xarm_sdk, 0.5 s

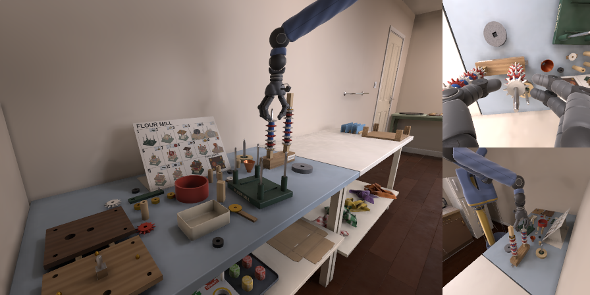R 146 -927 260, 0 -2 -100, 96 29 0, 55, tips 0 -39 164, 15 38 165, -15 38 166. Base. Camera 608 9 376, -19 -95 -25, -98 20 -1
arm.set_servo_cartesian([146.0, -927.3, 260.2, -179.8, 1.0, 107.0])
arm.set_gripper_position(308)
arm.move_thumb(0.0, -39.3, 164.0)
arm.move_index(15.2, 38.4, 165.3)
arm.move_middle(-15.2, 38.5, 165.6)
base.move(0.0, 0.0, 0.0)

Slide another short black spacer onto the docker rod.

arm.set_servo_cartesian([146.2, -831.6, 258.2, -179.7, 0.9, 108.4])
arm.set_gripper_position(234)
arm.move_thumb(0.0, -29.3, 158.0)
arm.move_index(15.2, 31.6, 159.8)
arm.move_middle(-15.2, 31.9, 160.1)
base.move(0.1, 0.0, 0.0)
